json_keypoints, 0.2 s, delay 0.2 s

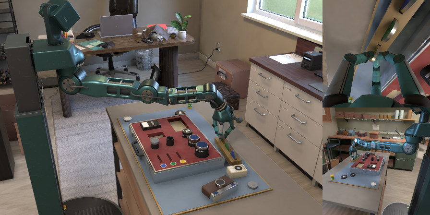R 701 -269 60, 2 -1 -100, -99 13 -2, 4, tips 0 -14 152, 7 4 149, -7 4 150. Base. Camera 15 -1437 885, 28 85 -45, 95 -32 -1
{"arm": {"points": [699.1, -268.6, 180.4, 713.3, -270.9, 60.7, 689.7, -267.9, 60.2], "thumb": [0.0, -14.2, 151.7], "index": [7.2, 4.1, 149.3], "middle": [-7.1, 4.1, 149.7]}, "base": [0.0, 0.0, 0.000]}

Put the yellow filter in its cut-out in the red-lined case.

{"arm": {"points": [699.0, -268.8, 188.3, 711.5, -270.9, 68.5, 691.6, -268.3, 68.1], "thumb": [0.0, 2.2, 143.3], "index": [-6.4, -3.7, 139.8], "middle": [7.7, -3.9, 139.9]}}
